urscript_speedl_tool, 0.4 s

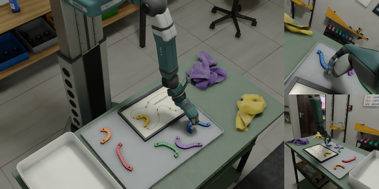R 248 1340 1001, 21 97 9, 51 -3 -86, 13, tips 15 27 124, 15 66 125, 6 43 74. Camera 1379, 1 76 65, 100 -1 0

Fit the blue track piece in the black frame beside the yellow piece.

speedl(in_tool([-0.010, -0.002, 0.036, 0.00, 0.00, 0.00]), a=5)
rq_move(238)
set_thumb([0.000, 0.011, -0.001])
set_index([0.000, -0.009, -0.001])
set_middle([0.000, 0.000, 0.000])
